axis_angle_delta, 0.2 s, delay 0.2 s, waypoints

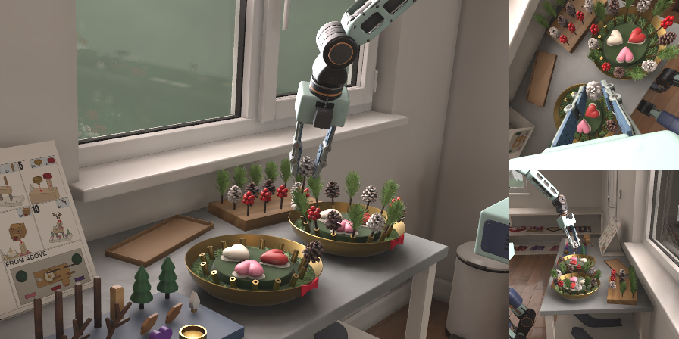R 483 147 228, 32 -20 -93, -70 -71 -8, 33. Base. Camera -306 1209 596, 63 -72 -28, -74 -67 6

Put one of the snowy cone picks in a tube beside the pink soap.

position: -5.6 8.4 -2.0; rotation: 0.42 0.73 -0.53 1.8; gripper: 3.1
base: 0.0 0.0 0.0
